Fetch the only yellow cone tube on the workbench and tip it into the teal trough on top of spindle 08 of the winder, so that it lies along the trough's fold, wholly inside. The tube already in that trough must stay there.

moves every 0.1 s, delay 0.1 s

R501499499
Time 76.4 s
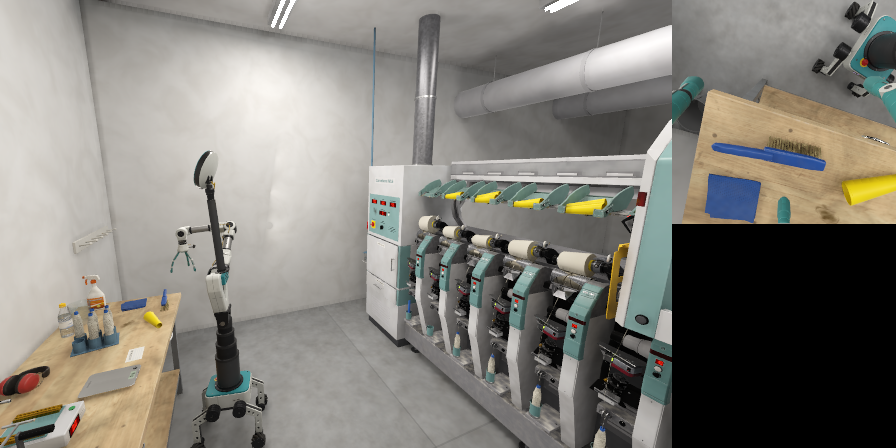C510 R199690795500600500520500402175t500404700i583548700m417548700e280616834

B499501504
B496504515
B491509529
B487513543
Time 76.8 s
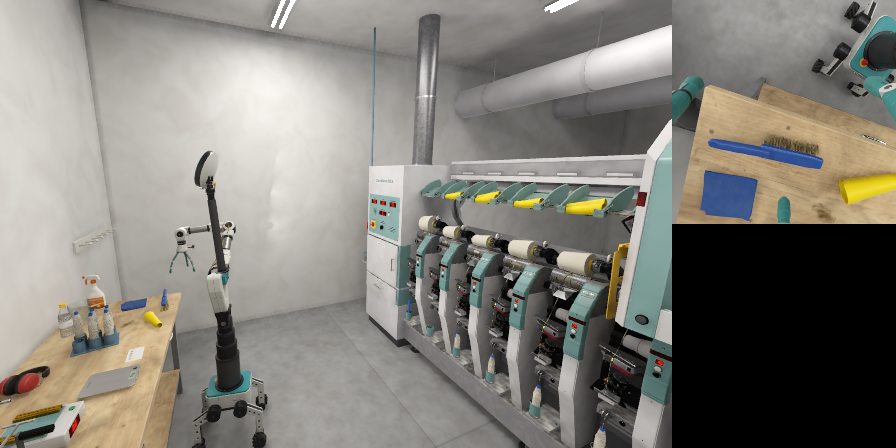C510 R198691792500600500523499403175t500404700i583548700m417548700e278616833

B484516555
B481518563
R502498498 B479519568
B479519571
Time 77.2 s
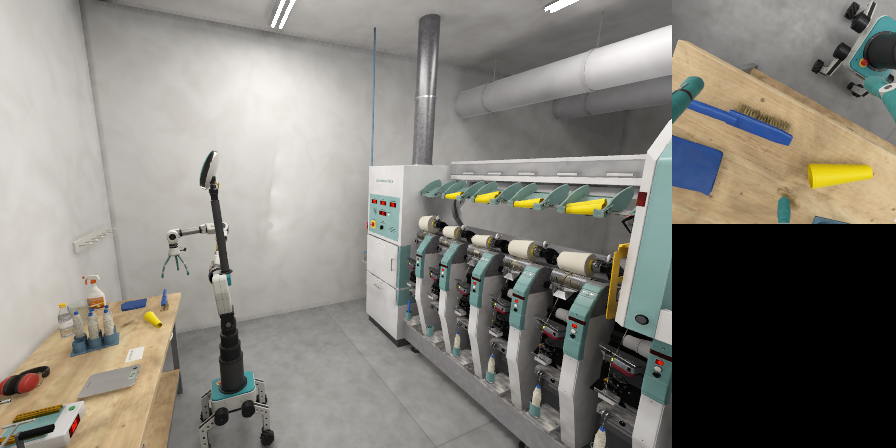C510 R195691766500600500539500408175t500404700i583548700m417548700e268615822

B479519571
B480518566
B482516559
B486513549
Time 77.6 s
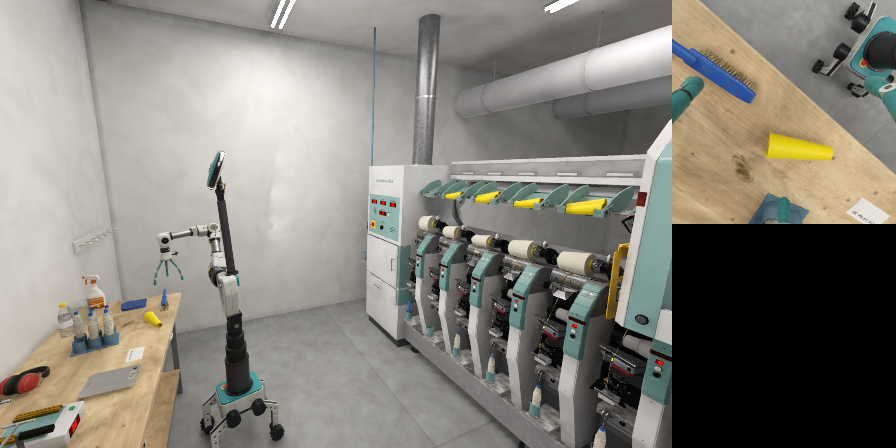C510 R198690737500600500557500418175t500404700i583548700m417548700e257616807

B490510537
B494506522
B497502508
hold
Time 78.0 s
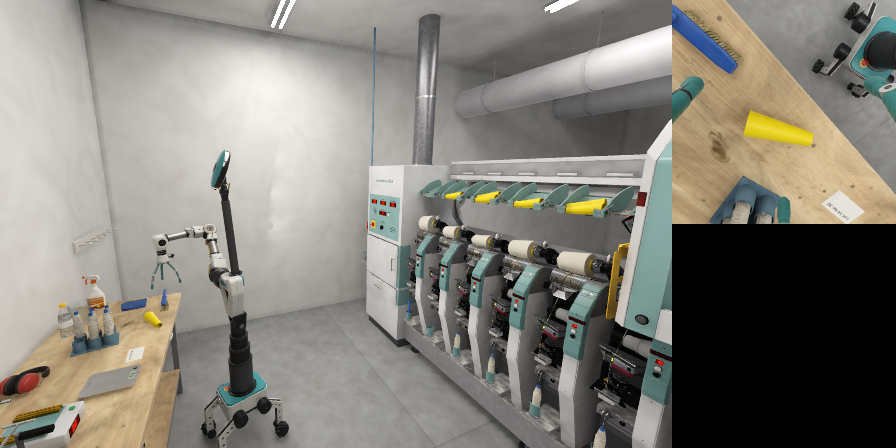C510 R201690724500600500565500424175t500404700i583548700m417548700e252616798

hold
hold
hold
hold
